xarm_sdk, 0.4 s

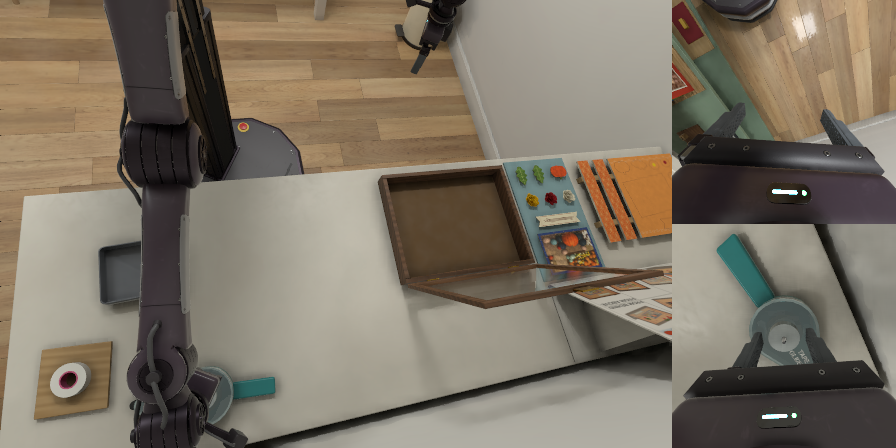R 282 -724 45, 0 0 -100, -4 -100 0, 62. L 481 286 48, 0 0 -100, 0 100 0, 110. Base. Camera 365 -578 777, 6 35 -94, 94 31 17
right.set_servo_cartesian([281.6, -724.2, 45.3, -179.9, 0.1, -2.2])
right.set_gripper_position(476)
left.set_servo_cartesian([480.7, 285.9, 48.4, 179.9, -0.1, 180.0])
left.set_gripper_position(850)
base.move(0.0, 0.0, 0.0)

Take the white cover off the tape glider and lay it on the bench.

right.set_servo_cartesian([282.1, -724.0, 44.8, -180.0, 0.0, -2.2])
right.set_gripper_position(167)
left.set_servo_cartesian([480.7, 286.1, 48.2, 180.0, -0.1, 180.0])
base.move(-0.2, 0.0, 0.0)
